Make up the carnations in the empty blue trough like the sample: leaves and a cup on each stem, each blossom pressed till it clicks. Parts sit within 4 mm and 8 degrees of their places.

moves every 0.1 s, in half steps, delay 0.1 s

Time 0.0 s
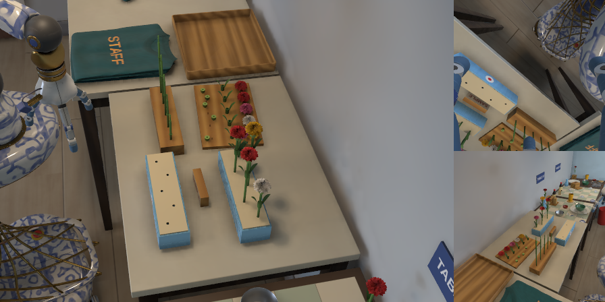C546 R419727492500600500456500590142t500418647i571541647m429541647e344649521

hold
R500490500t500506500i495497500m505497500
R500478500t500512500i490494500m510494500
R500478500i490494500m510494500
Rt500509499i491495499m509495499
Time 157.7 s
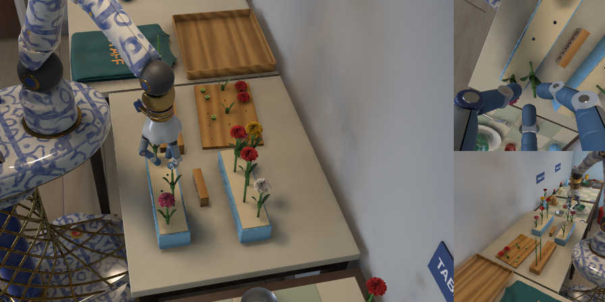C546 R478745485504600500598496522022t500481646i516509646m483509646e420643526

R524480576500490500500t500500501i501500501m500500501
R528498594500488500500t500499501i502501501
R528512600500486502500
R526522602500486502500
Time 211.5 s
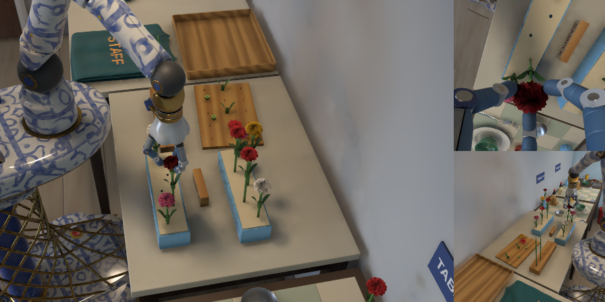C546 R481747483500600500599500512037t500475646i524514646m476514646e423644524

R500504500
R500504500m507498498
R500504500
R500504500
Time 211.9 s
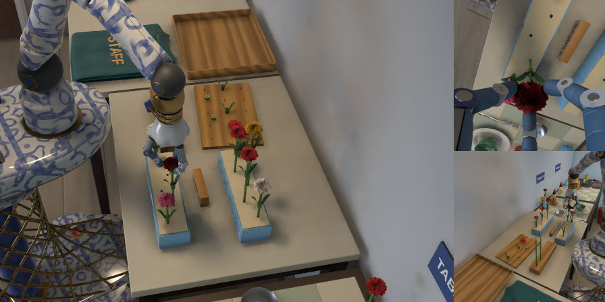C546 R481748483500600500599500512037t500475646i524514646m476514646e423644524

R500506500
hold
hold
hold
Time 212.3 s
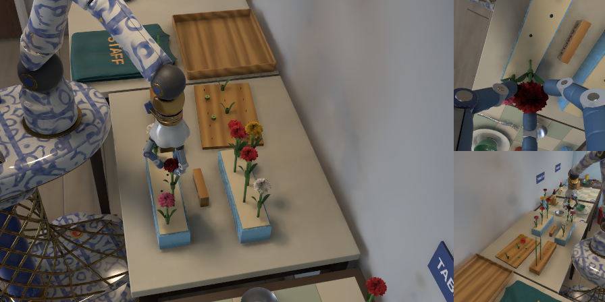C546 R481749483500600500599500512037t500475646i524514646m476514646e424644523

hold
hold
R500502500t500506498i489495496m511495496
R500504500502500500500t500510497i484493494m515492494
R500506498i484492493m516492493
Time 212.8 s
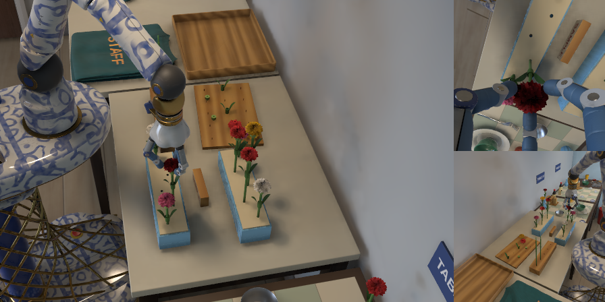C546 R481749483500600500599500512037t500475646i523514646m476514646e424645523

R500506498502500498500
R500508500
R500508500502500500500i485493494
R500510498502500500500
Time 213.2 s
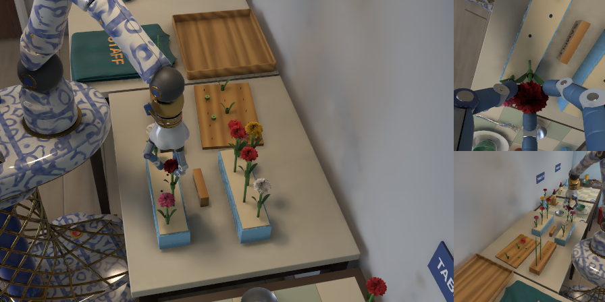C546 R481750483501600501599499512036t500476646i523513646m477514646e424645523

R500512498
hold
hold
R500502500t500507497i487495495m512494495
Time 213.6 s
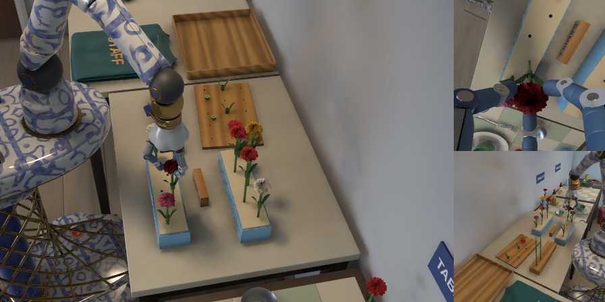C546 R481750482501600502599499512036t500476646i523513646m477514646e425645522

R500494500t500506498i489497496m510495496
R502496500500508500500t500505498i490497497m509496497
R500496500500516500500t500504498i491498497m508496497
R500498502500522500500t500504499i492498498
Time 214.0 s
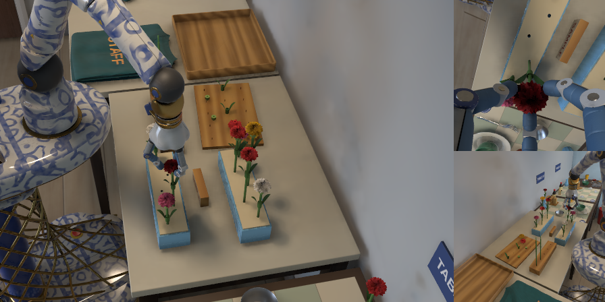C546 R482749482501600502600499508037t500476646i523514646m477514646e424645522

R502500502500528500500t500503499m508497498
R502500500500530500500i493498498m507497498
R500500500500528500500
R500500502500520500500t500503499
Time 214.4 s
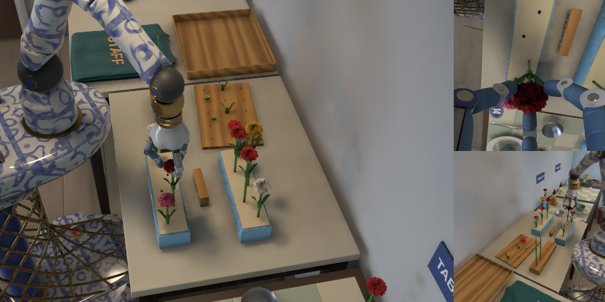C546 R482749483501600502599499488037t500475646i523514646m476514646e425645523

R500498502500514500500
hold
hold
Rm507497498
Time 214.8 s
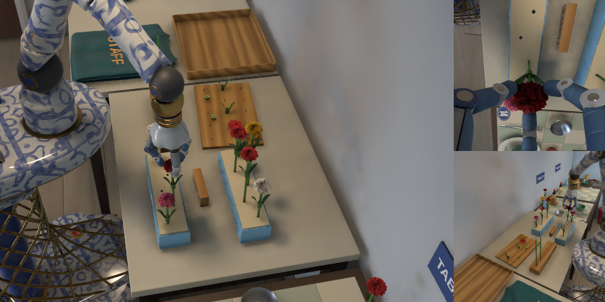C546 R482749483501600502598499479037t500475646i523514646m476514646e425645524

hold
Rt500502499i495498498m506498498
Rt500501500i496499499m505498499
Ri497499499m504499499
Rt500501500i497499499m503499499
Rt500501500i498499500m502499500
Rt500500499i499500500m501500500
Rt500499500i500501500m499500500
Ri501501500m499500500
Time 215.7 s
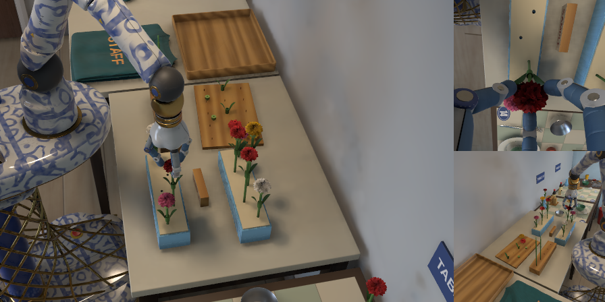C546 R482749483501600502598499479039t500474647i524514647m475515647e425645524

Rt500498500m498501499
Rt500497500i502501500
Rt500494500i503502500m497502500
Ri503501500
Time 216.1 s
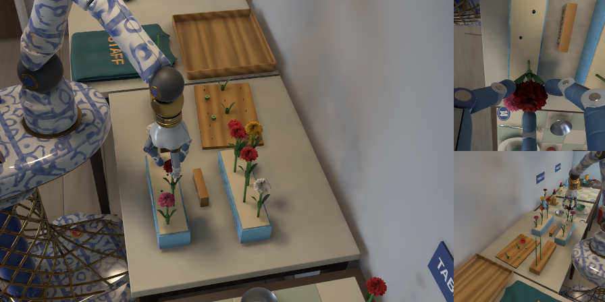C546 R482749483501600502598499479042t500472646i525515647m474515646e425645524

hold
Ri502500500
hold
hold
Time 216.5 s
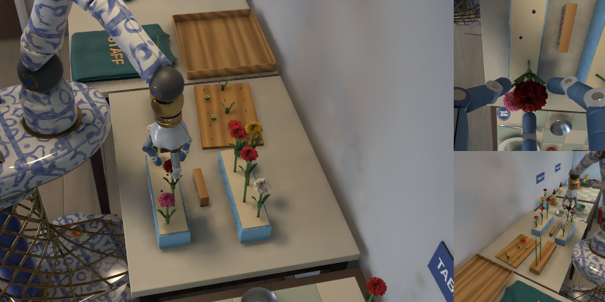C546 R482749483501600502598499479049t500467647i528516647m472517647e425645524

R500482500
R500462502t500503500i497498500m502499500
R498448514t500508500i492496500m507496500
R496444530500496500500t500512500i489494500m510494500
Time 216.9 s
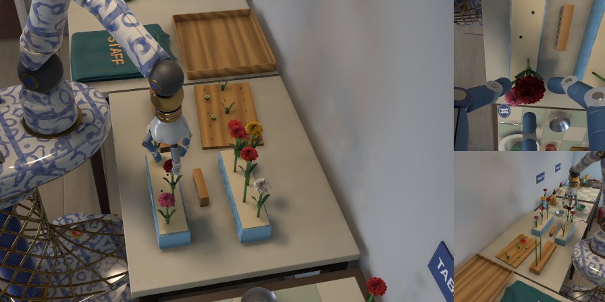C546 R482744483501600502598499479048t500469647i528516647m472516647e423644524

R492446554500494500500t500512500i489494500m510494500
R488454578500492500500t500501499i498499499m502499499
R486466594500492500500t500501499i498498499m502499499
R486476602500492502500t500502500i498499500m503498500
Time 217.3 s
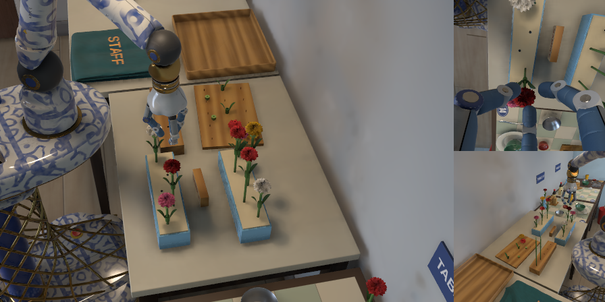C546 R479732499502600501599498485028t500478646i519511646m481511646e409640531

R486484602500490502500t500503500i497498500m502499500
R486488604500490502500
R486492604502490502500t500501500m501499500
R486496606502490500500
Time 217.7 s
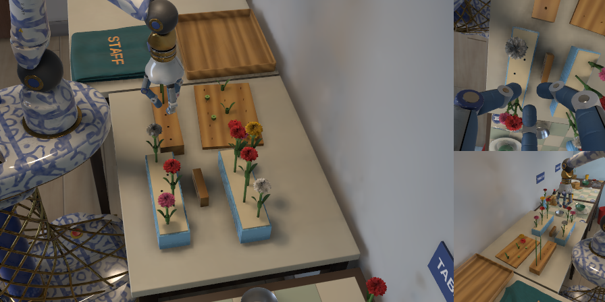C546 R476729522501600501600499492023t500481646i516509646m483510646e400638535

R486500606502490500500
R486502604500490502500t500499500
R486504604500490502500t500501500i499499500m501500500
R488504606502488500500i499500500
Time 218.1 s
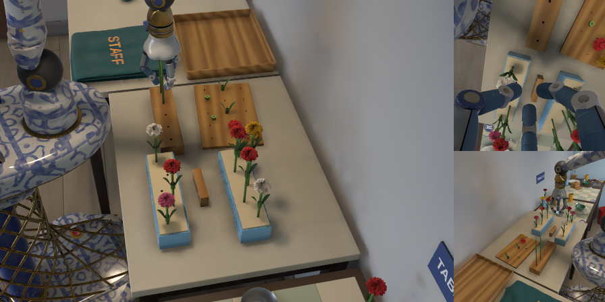C546 R473729541500600500600500498022t500481646i516509646m483509646e396638536

R486506606502488500500t500501500
R486510604502490502500i499500500m501499500
R488512604502492502500i501500500
R488514604502492500500
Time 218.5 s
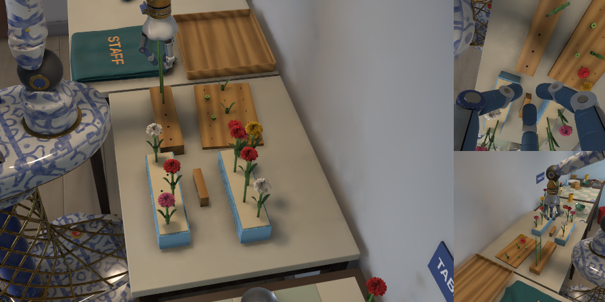C546 R469731567500600500600500507020t500482646i515509646m484509646e399638539

R488516600502492500500i501500500
R488518592502494500500
R492518574502496500500
R494518552
